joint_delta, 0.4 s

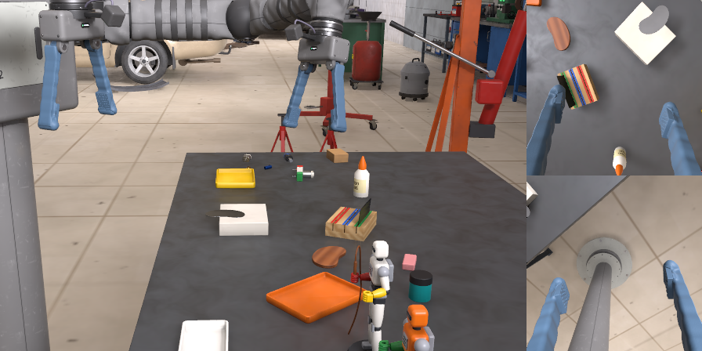R joints 106 38 -86 121 -111 117 -142, 400 -115 1091, 0 0 -100, 12 -99 0, 124. L joints 89 44 -77 77 -118 113 -114, 621 264 1038, 2 -26 -97, -93 35 -11, 124. Camera 1186 -818 1286, -51 81 -28, 85 53 1

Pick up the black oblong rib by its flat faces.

L446393548264484424592460
